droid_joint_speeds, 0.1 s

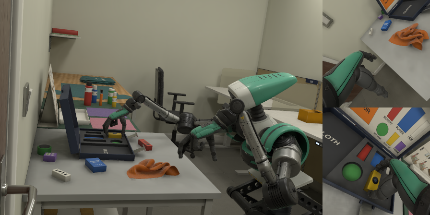R joints 92 37 -37 71 47 -82 15, 757 -303 38, 1 1 -100, 100 0 1, 60, tips 15 9 125, 24 84 125, 7 84 125, -10 43 56, -22 42 51. L joints 76 54 -4 111 70 -111 12, 541 328 153, -1 0 -100, -96 27 1, 96, tips 15 12 123, 23 -106 124, 6 -106 125, -10 -40 66, -22 -39 60. Torso joints 58. Base. Camera 980 1455 541, -24 -95 -19, -97 22 12

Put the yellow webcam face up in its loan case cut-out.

[0.00, 0.00, 0.00, -0.01, 0.00, 0.01, -0.01, 0.51, -0.010, -0.136, 0.020, 0.005, 0.060, 0.005, 0.005, 0.070, 0.015, 0.000, 0.000, 0.000, 0.000, 0.000, 0.000, 0.01, -0.01, -0.01, 0.00, -0.01, 0.00, 0.00, 0.00, 0.000, 0.000, 0.000, 0.000, 0.000, 0.000, 0.000, 0.000, 0.000, 0.000, 0.000, 0.000, 0.000, 0.000, 0.000, 0.000, 0.000, 0.000, 0.00]
